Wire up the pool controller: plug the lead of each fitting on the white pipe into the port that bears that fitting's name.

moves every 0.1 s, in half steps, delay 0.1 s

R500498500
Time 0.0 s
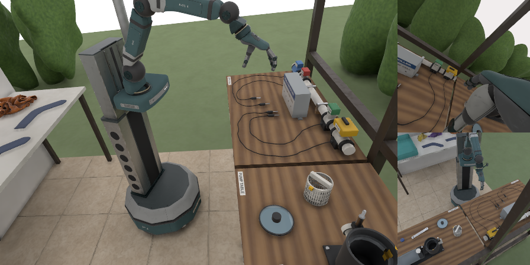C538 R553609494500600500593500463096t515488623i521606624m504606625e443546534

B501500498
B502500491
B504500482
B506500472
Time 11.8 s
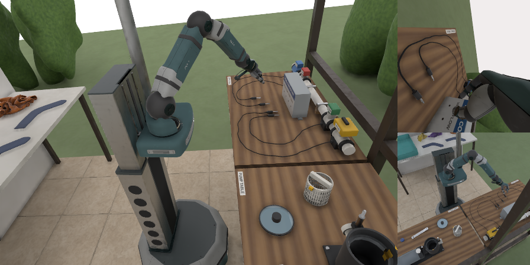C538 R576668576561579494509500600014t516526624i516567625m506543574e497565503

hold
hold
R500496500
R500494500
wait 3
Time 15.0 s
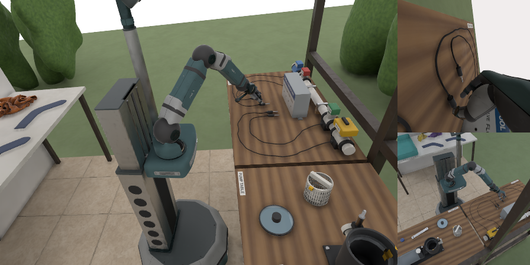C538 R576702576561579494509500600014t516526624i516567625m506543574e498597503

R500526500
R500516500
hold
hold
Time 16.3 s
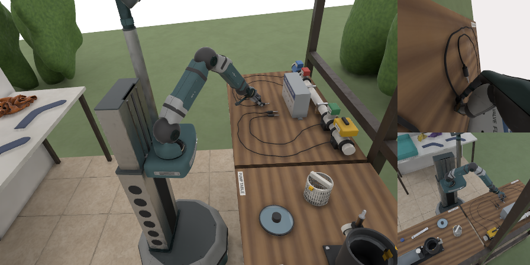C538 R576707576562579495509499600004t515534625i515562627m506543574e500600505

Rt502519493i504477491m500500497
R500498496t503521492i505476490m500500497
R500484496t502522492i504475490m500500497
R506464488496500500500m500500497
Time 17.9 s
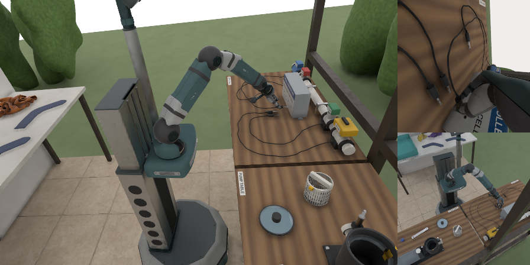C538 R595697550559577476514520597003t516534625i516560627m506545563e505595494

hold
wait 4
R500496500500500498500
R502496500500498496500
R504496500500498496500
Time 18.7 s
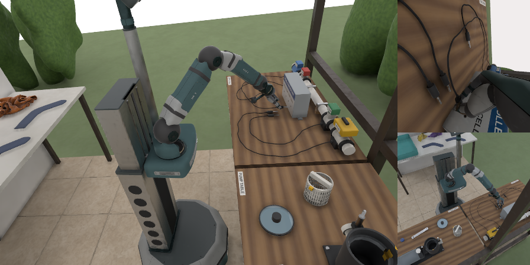C538 R595697549560576476514519597003t516534625i516560627m506545563e505595494

R504496498500498496500
R504496498
R508496500500500498500
R510498500
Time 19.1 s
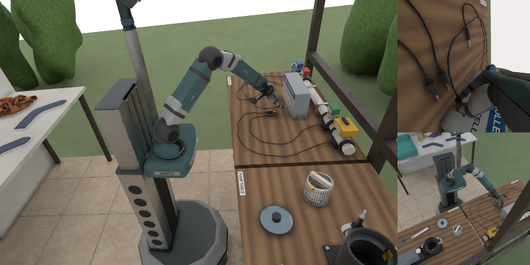C538 R596696549562575477514519597003t516534625i516560627m506545563e505595493

R512498500
R512496500
R512496500498500500500
R510498498
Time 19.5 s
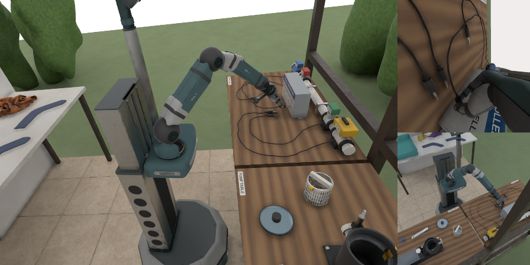C538 R599696549562575476514519597003t516534625i516560627m506545563e506596494

R510498496
R510498496
R512498498498500500500
R510496498
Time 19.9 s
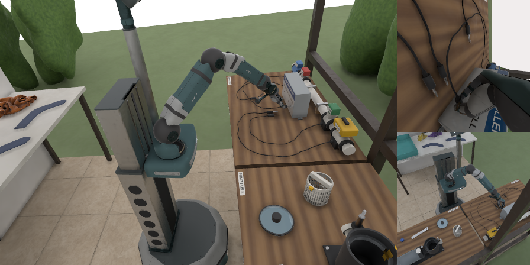C538 R601697549562574475514520597003t516534625i517560627m506545563e507597494

Rt501514496i501486495
Rt501516495i501483494
Rt501518493i502482493
Rt502520492i504480492
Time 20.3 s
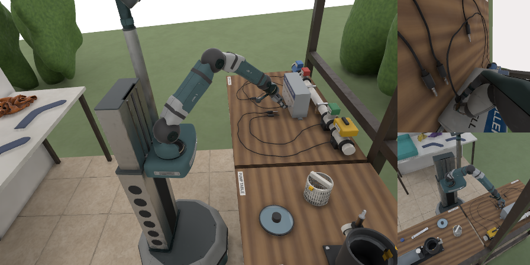C538 R601696549562575475514521597003t517534625i515559626m506545563e507598494

R508496496t503531486i506470485m500500501
R512498496t505542477i509459475
R516498496i508459474
R520498494t505542476
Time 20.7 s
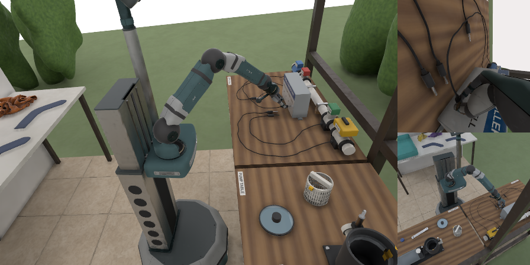C538 R602696549562574475514521597002t516535624i516558626m506545563e508598494

R518496494498500498500t506542476m500500499
R520496494
R524496494500502500500
R526496492t504541477i509458474
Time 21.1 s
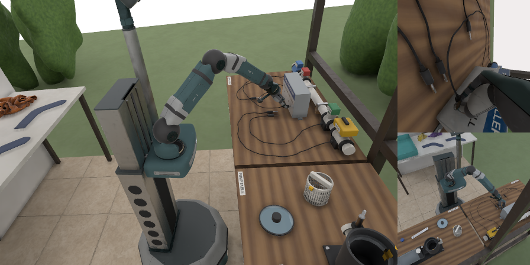C538 R604696549562574474513523597002t517535624i516558626m506545563e509599494

R528496492500502498500
R532496492
R526498492
R518496494
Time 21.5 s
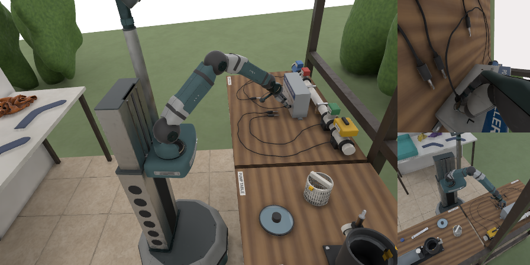C538 R606696548562574473514523596002t517535624i516558626m506545563e510601494

hold
hold
R512498496t503536482i507463479
R506498496t502533485i506466483
R500496498t501530487i505469485
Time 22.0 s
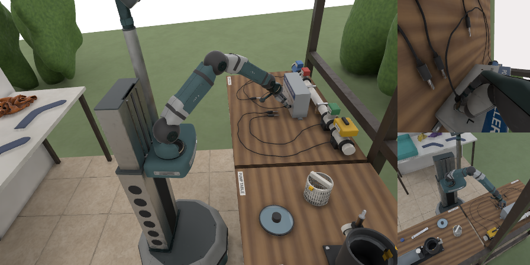C538 R606696548562574474514523596002t517534624i516558626m506545563e510601494

R496496498502500498500t502528488i505471486
R496498498t502526489i504472487
Rt503525490i505473488
R498496498t503524490i504474488
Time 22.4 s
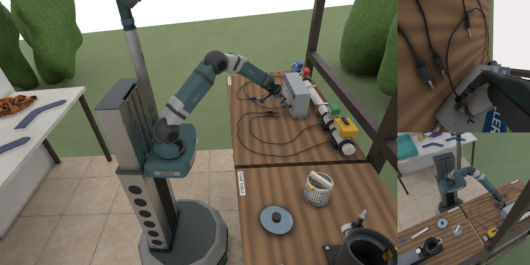C538 R606696548563574474514522597003t516534624i517559626m506545562e510600494

Rt503524491i504475489
Rt502518494i503481493
Rt501506498i501493498
Rt500499500i500501500
R498496498t500497500i499503500
Rt500496500i499505500
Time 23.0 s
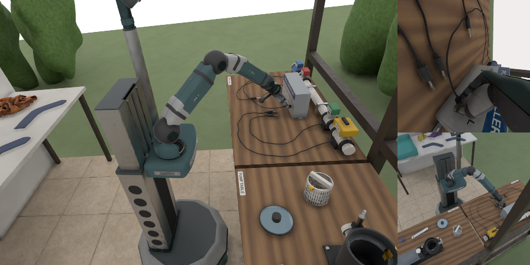C538 R606696549562574474514522597006t515532625i516560627m506545562e509600494

Rt500487499i499514498m500499505
Rt501491500i500511499m500499504
Rt500495500i500506500m500499507
Rm500500506
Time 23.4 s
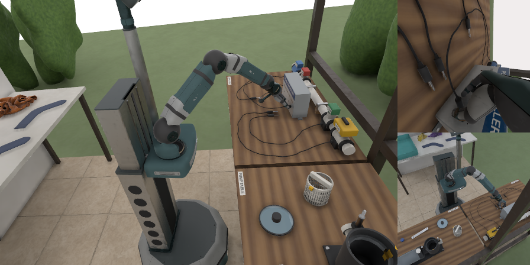C538 R605696549562574474514522597021t515522624i515572625m506544566e509600494

Ri500499500m500500506
Rm500499503
Rm500500502
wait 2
R488484504502500500500t500504499i500496499
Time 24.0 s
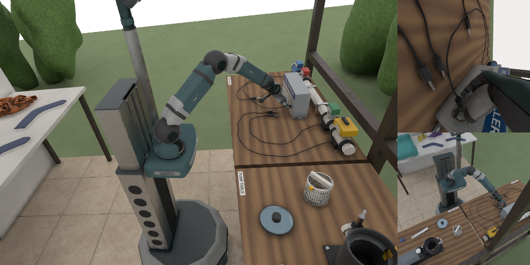C538 R605696548562574474514522597021t515522625i515572626m506543573e509600494

R472472510504500500500t501510498i501490498m500500499
R454470517512504500500t500504499i500496499m500500501
R444478523522508498500t501509498i501492498m500500498
R446500521524510498500t500499500i500500501m500500501
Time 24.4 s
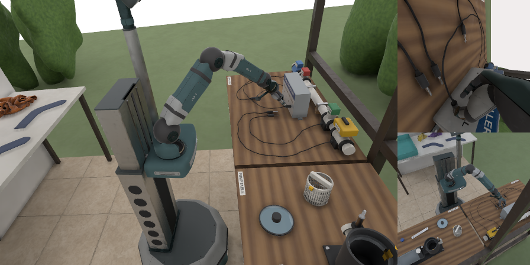C538 R600692551562575477515518597011t516528623i516565624m506543573e505595493

R456520517522510498500t500506499i501494499m500500499
R472526512516506500500t500499501i500501501m500500501
R484520508t499496502i499504501m500500501
R492510502502500500500
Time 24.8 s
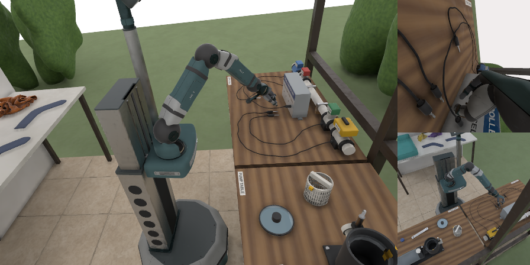C538 R591695554562577485521502598005t516532623i516561624m506543573e502593494

hold
hold
hold
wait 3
R500504512502500500500
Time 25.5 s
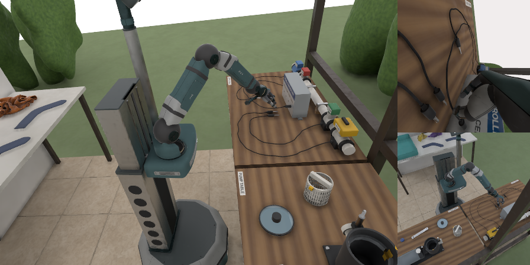C538 R590697555562577485521501598013t515527625i515566625m506543574e502593494

R498512522502498500500
R498522520
R498526510
R494524492502502502500
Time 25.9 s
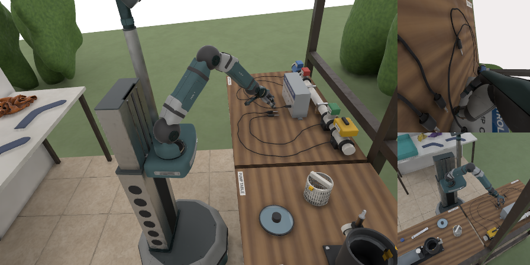C538 R590700558562577487520501598013t515527625i515566625m506543574e503595496

R488518478502504502500
R482514474
R476514478
R476514488
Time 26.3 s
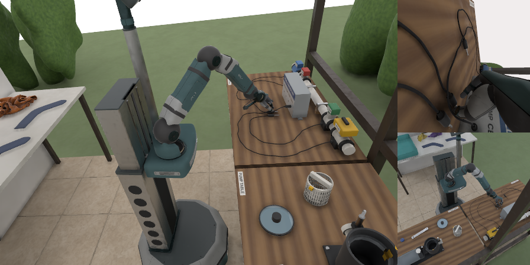C538 R587704554561578486522500598013t515527625i515566625m506543574e504596496

R478512496500498500500
R482508500t501499499
R488504500
hold
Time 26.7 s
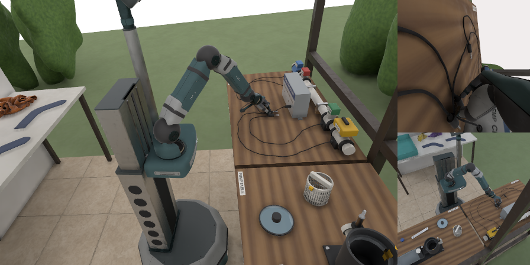C538 R583707554562578487521500598012t513528624i515566625m506543574e503595496

R498500498500500500500t503498500
Rt503498501
hold
Rt504498501i500501500
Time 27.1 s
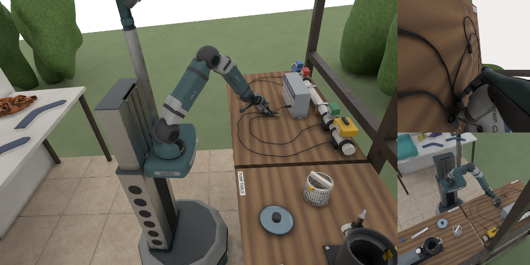C538 R582707554562578487521500598013t514527623i515567625m506543574e503595497

Rt504498501
hold
Rt504497501
Rt503504500i500496500
Rt502505500
Rt501505500i500495500
Rt500504500i500495500
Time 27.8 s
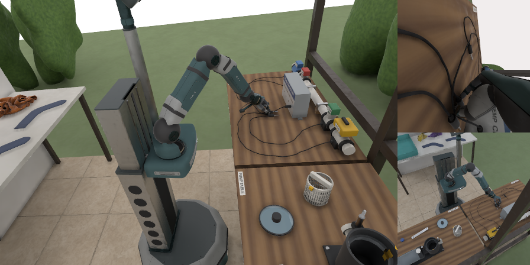C538 R582707554562578487521500598009t515530624i515565625m506543574e503595497

Rt501504500i501495500
Rt501504500i501494500
Rt501503499i501495498
Rt501512497i502486496m500500498
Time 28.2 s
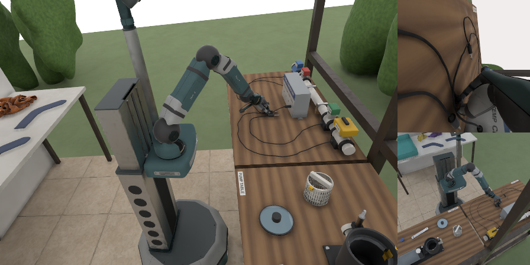C538 R582707554562578487521500598004t515534625i515562626m506543574e503595497

Rt502520493i504479492m500500497
Rt502522492i504477491m500500497
R500498498m500500497
R500486500m500500497
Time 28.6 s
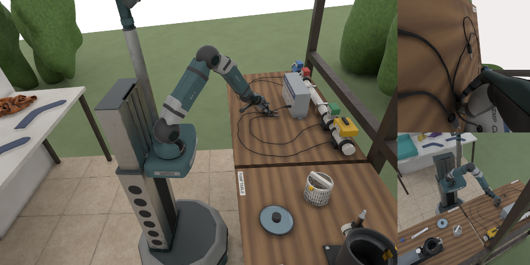C538 R582707554562578487521499598002t515535624i516560626m507543572e503595496

R500470500t502518494i503481493m500500497
R502446504t502512496i502487496m500500497
R502430510500498500500t502510497i502489497m500500497
R507430536500496500500m500500497
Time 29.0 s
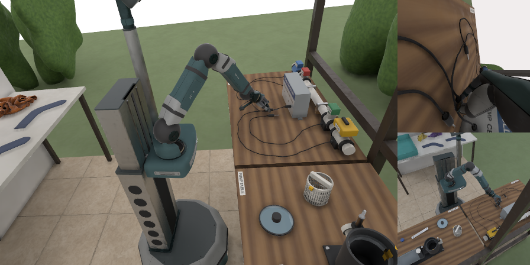C538 R582702554562578487521500598002t515535624i515560626m507544568e500592495

R513442562500494502500t501510497m500500497
R517464582500492502500
R517482590502492500500m500501498
R515494594502492500500t501511497i502487496
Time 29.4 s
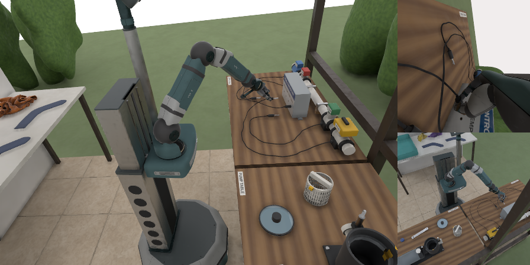C538 R585690565561578490517500599003t515535624i516560626m507544564e498591496

R515500594500492502500t501513496i502485495
R519512590500492502500t501516495i502484494
R525522580t502518493i503482493
R533530550t502520492i503480492
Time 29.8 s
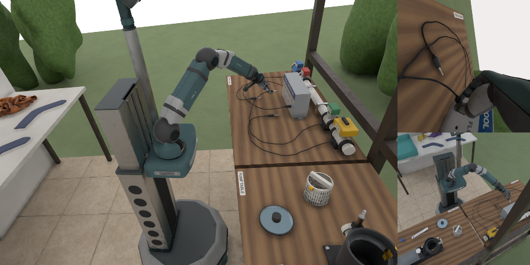C538 R589690584561579493511500599003t515534625i516560626m507545563e502602505

R536532517502502498500t503522491i504479491
R530520502502504498500t502519494i503481493
R522506500t501512497i502487496
Rt501510497i501490496
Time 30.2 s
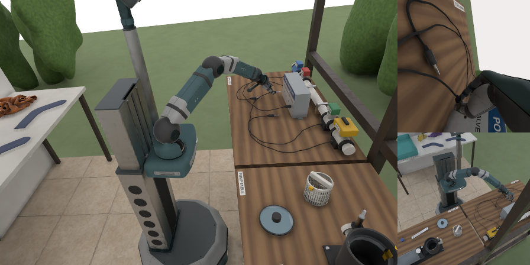C538 R596697591561579493512499599002t515535624i516559626m507545563e507612510

R504498498
hold
Ri502489497
hold
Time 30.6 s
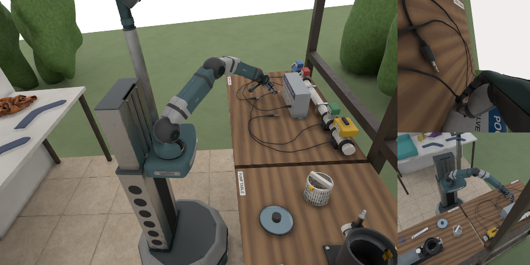C538 R597697591561579493512499599003t515534624i516560625m507545563e508613510

hold
hold
hold
R502496498
R504494498500502502500
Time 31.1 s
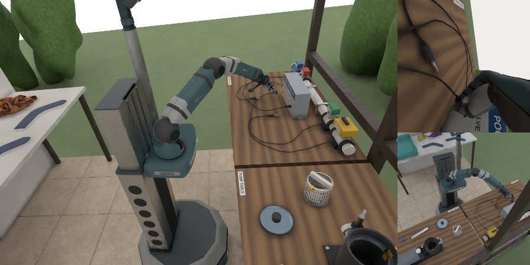C538 R597697591561579493512499599003t515534624i516560626m507545563e508613510

R504494498
R504496498
R508496498
R510496498
